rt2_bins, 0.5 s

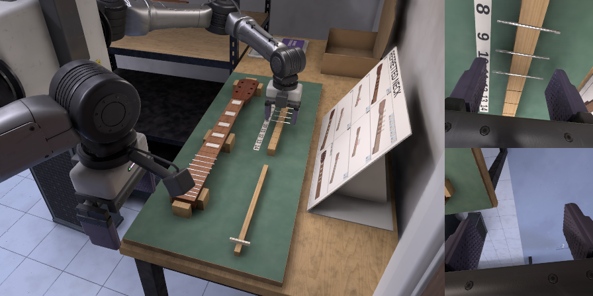R 380 -300 274, 0 0 -100, 0 -100 0, 94. L 517 319 63, -1 0 -100, 100 -3 -1, 69. Base. Camera 606 -572 638, -23 75 -62, 96 29 -1

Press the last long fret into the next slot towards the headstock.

0 128 128 128 128 128 128 0 128 128 122 128 128 128 67 128 128 128
